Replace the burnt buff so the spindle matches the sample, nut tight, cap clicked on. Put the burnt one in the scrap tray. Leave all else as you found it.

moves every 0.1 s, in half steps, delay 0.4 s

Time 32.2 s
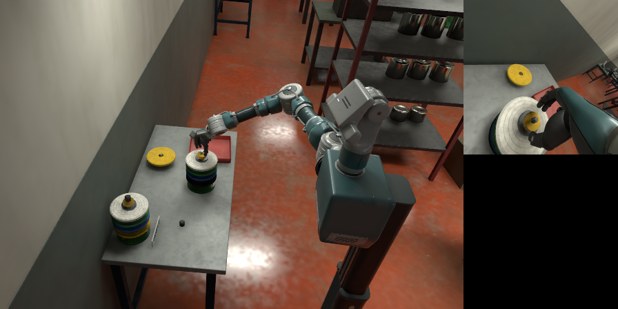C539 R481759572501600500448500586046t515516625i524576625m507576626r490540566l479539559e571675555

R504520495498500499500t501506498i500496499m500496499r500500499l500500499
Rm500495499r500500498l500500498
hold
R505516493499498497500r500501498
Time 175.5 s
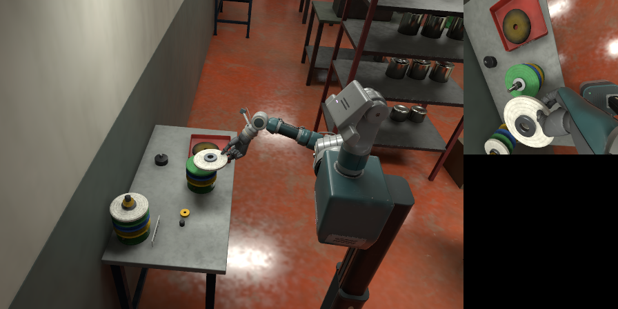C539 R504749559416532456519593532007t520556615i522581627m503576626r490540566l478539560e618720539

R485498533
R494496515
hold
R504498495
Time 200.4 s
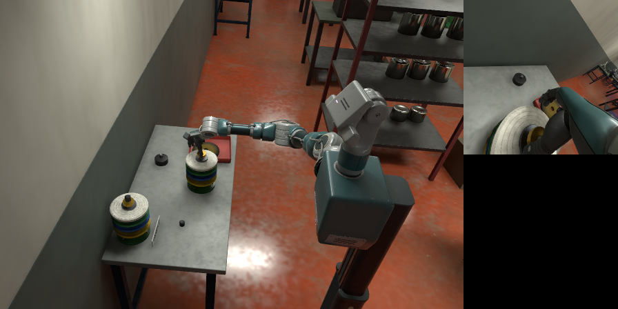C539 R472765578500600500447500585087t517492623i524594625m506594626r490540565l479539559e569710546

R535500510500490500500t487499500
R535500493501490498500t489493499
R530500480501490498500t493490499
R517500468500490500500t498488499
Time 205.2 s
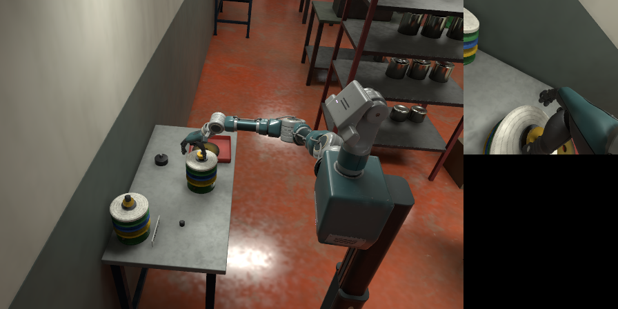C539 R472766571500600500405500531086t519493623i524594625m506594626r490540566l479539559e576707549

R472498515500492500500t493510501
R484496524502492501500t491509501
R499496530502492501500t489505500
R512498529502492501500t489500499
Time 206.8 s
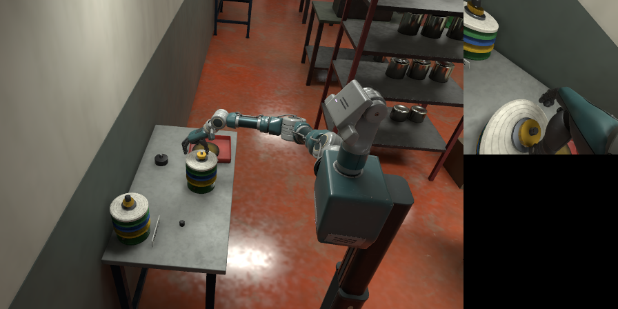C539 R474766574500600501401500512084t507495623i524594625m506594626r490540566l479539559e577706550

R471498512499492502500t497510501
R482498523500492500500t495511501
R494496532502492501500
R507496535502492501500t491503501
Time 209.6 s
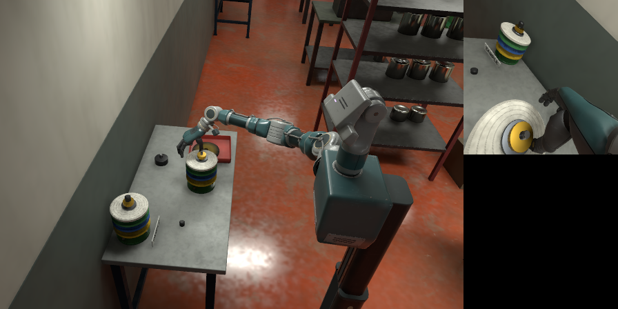C539 R470767574500600500405500469077t509502624i524594625m506594626r490540566l479539559e564709545

Rt503502501
Rt502503501
Rt502504501
R503498497t500502501i500496500m500497500
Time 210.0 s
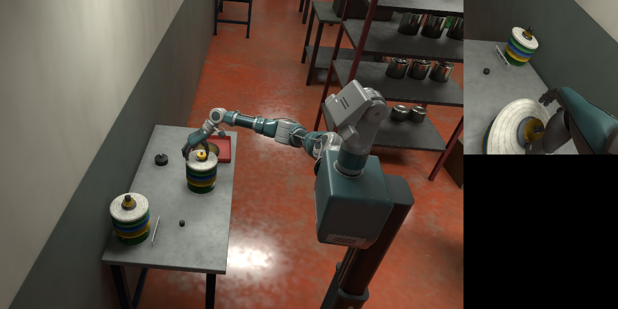C539 R475767570500600500406500465083t513496624i524594625m506594626r490540566l479539559e571709547

R514496502t500502500i500491500m500492500
R526496506i500488500m500488500e518490509
R531496508t499500500i500488500m500488500
R527496507t500499500i500488500m500488500
R516498502i500488500m500488500
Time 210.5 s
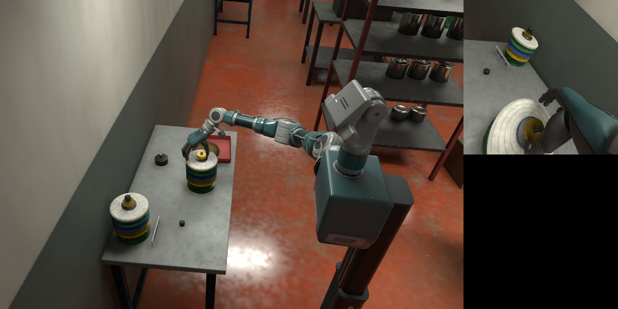C539 R475767570500600500406500465082t515496624i524593625m506594626r490540566l479539559e571709547

Ri500488500m500487500
Rt500505501i500499500m500498499
Rt500518501i499495499m500496498r500500498l500500498
R505498498t501532499i499490497m500492496r500500497
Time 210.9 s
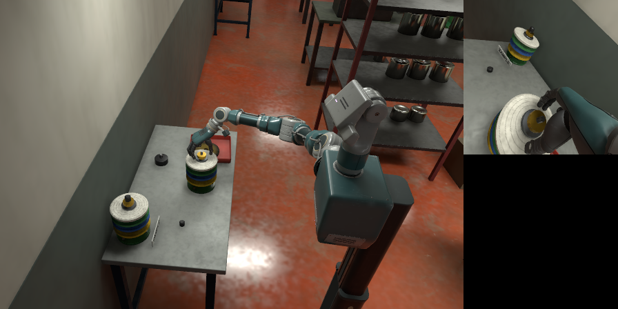C539 R480766572500600500406500465067t515497624i524579625m506580626r490540566l479539559e576707549

Rt502538495i498484496m499485495l500500497
Ri499485496m499487495r500500497
Rt502530490i498476493m499478493r500500497l501501498
Ri498475493m500478493l501501498
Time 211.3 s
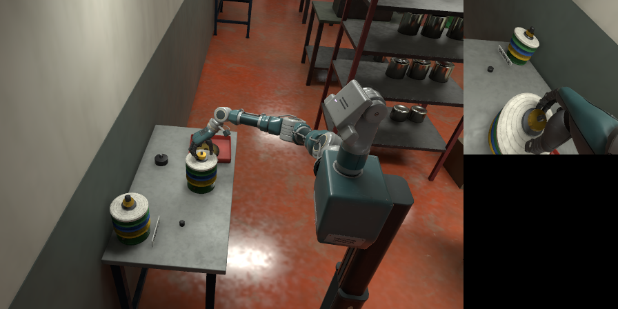C539 R480766572500600500406500465054t515502625i523571625m506571625r490540565l479539559e576707549

Rm500478493r500500497l501501498
Ri496477493l500500498
Rt503529492i495480494m499483494r500501497l500500498
R510498497501504498500t502523494i496483495m499486495l500500498
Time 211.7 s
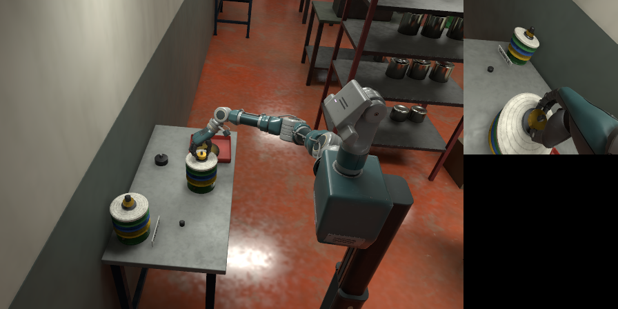C539 R480766572500600500406500465033t515520625i524568625m505567624r490540562l479540556e576707549

R510498497501518498500t502519496i496485496m499487496l500501498
R509498499501534498500t502515497i497486496m499488496r499501499
R509498499501554498500t504513498i497488497m499489497l500501499
R509498499501564498500t505510499i498489497m499490497r499501499l500501499
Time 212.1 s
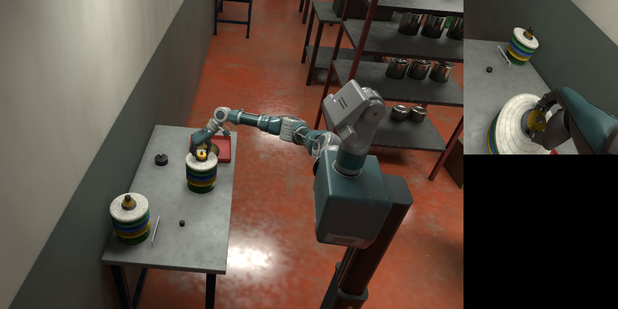C539 R480766572499600500406499465032t515518624i525565626m507565625r490540559l479540553e576707549

R509498499501556498500r500501499
R508498497500540500500t506512498m500489495
R508500497500522500500i498487496m500488495r500501499
Rt506513498
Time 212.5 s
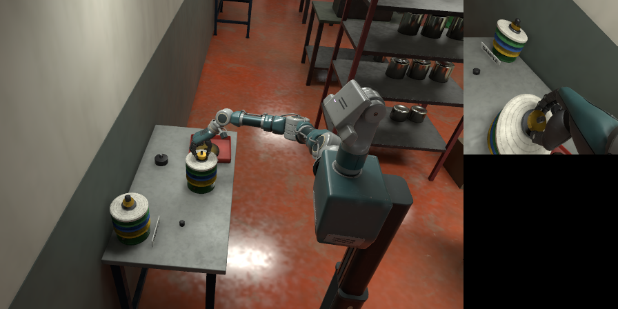C539 R480766572499600500401499489033t513517624i524566626m506566626r490541557l478541552e582705551

R508498497501504498500t507515498i497486496m499487495
Rt507517497i497485496m499486495r500501500
Rt508518497i497485495m499486494
R508498497501504498500t508517497
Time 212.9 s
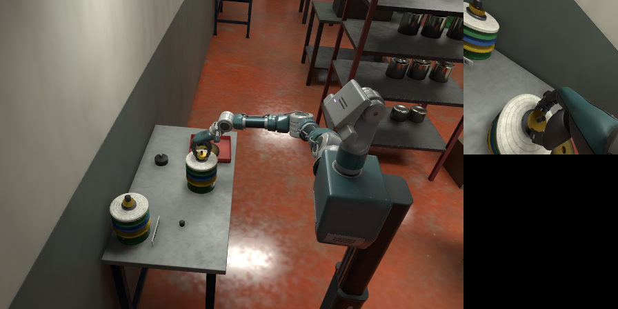C539 R480766572499600500402499518033t513518624i525566626m506566626r490542556l478542551e585702552

R506498496501514498500m500486494
R506498496500526500500
R509498495498542499500
R507498494498550499500t508518496i496484495m500486494
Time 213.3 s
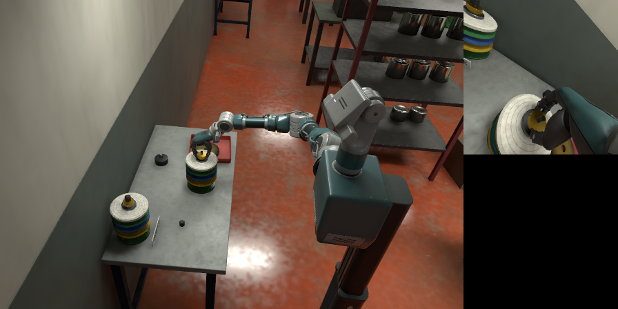C539 R480766572499600500402499519033t513518624i525566627m506566626r490543556l478542551e585702552

R506498496500544500500
R506498496500534500500t513517497m499484494
R506498496500520500500t515518497
Ri496484495
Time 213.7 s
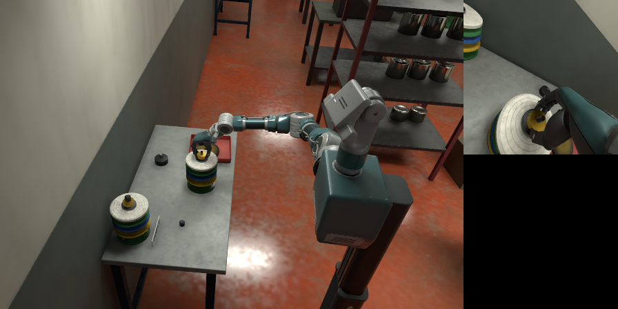C539 R480766573500600500407499536033t514518624i525566626m506566626r490543556l478542551e585703552

hold
hold
Rt511513499i498489497m499489496
Rt504504500i499497499m500497499
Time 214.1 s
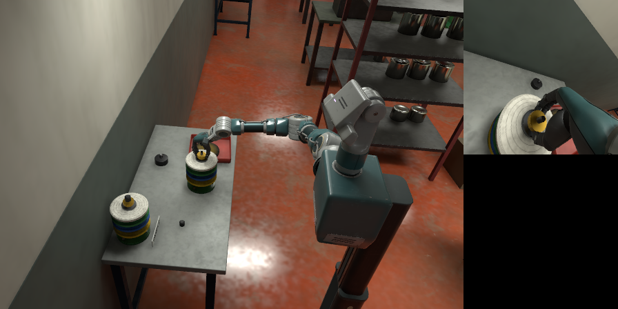C539 R480766573499600500417499556033t509518624i525565626m507566626r490543556l478542551e584705551

Rt500499500i500501500m500501500
Rt500499500i500501500m500501500
R506498496501504498500t500498500i500501500m500501500
Rt500497500i499501500m500501500
Rt501494500i499506499m500506499r500499502l500499501
R503500499t504491500i500515498m500514498r500498504l501498503
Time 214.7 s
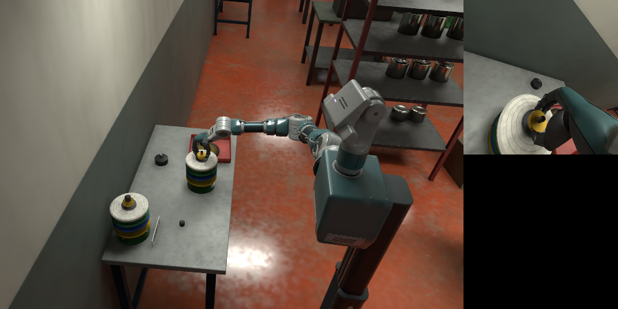C539 R480766572499600500418499557036t509517624i525567626m507568627r490543556l478542551e584705551

Rt505494500i499516498m499513498r500497505l501498506
Rt504498500i499510499m499507499r500499506l500499504
Rt503503500i499501500
R501498496i500497500m500498500r500501503l500500502
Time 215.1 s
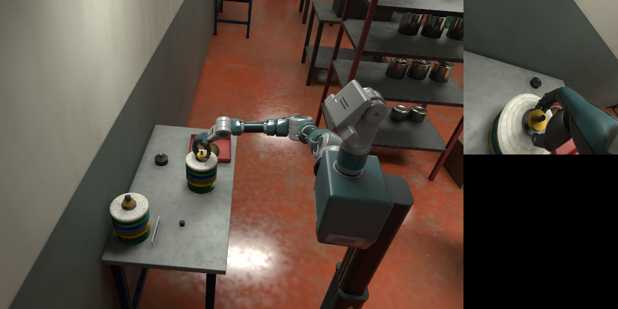C539 R481766572500600501419500558043t509514624i525571627m507572627r490543556l478542551e584705551

R501496496500498500500r500500502
R503492497500494500500i500498500r500500502
R503484497500490500500l500500502
R503470497500488500500r500499501
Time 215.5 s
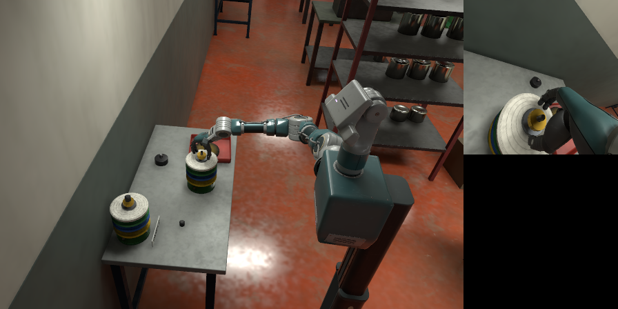C539 R481766572500600500419500558060t514509624i524585625m506583625r490541563l478540556e584706551

R499458491500490500500r500499501
R495450470500498500500l501499501
R489454446500506500500
R482478422500510500500e481512494
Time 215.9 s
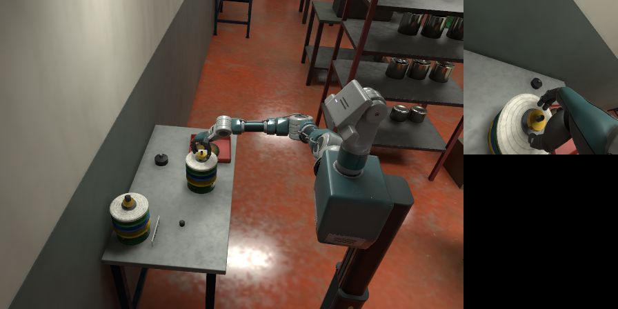C539 R481765572500600500416500555056t515511624i524582625m506582625r490541565l478540558e584704551

R478502405500512500500
R476514400500512500500
R476514400500512500500
R477518402500514500500
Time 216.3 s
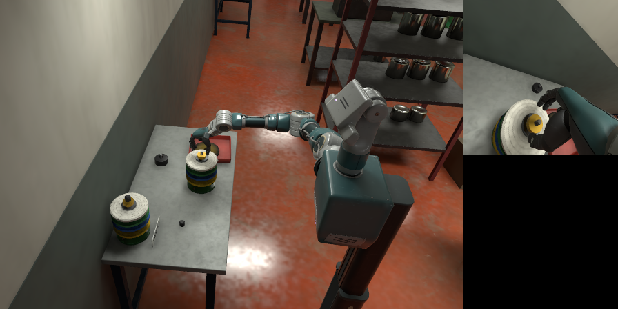C539 R480756567500600500415500553056t515511624i524582625m506582625r490540566l479539560e584702552

R479524403500514500500
R479536407500510500500
R479548412500508500500
R482562422500506500500
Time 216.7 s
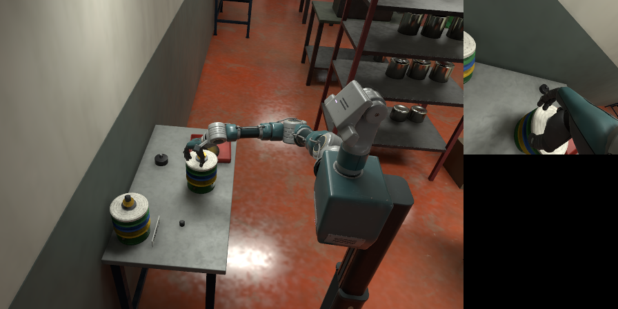C539 R474757546500600500420500560056t515511624i524582625m506582625r490540566l479539560e577710548

R486570428500504500500
R488576433500504500500e477538456
R489576437
R489572446500502500500
